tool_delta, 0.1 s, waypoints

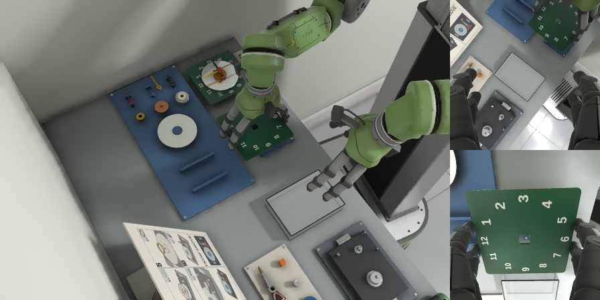R 77 977 611, 0 100 -1, 86 1 51, 126, tips 18 -73 147, 18 71 147, -18 72 147, -18 -73 147. L 212 841 453, -39 91 14, 38 2 93, 126, tips 18 74 147, 18 -74 147, -18 -74 147, -18 74 147. Base. Camera 1054, 1 87 49, 100 -1 0

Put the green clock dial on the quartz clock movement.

R504543525499500499487t500510503i500484505m500485504r500518505 L500500500500500500500 B500500500
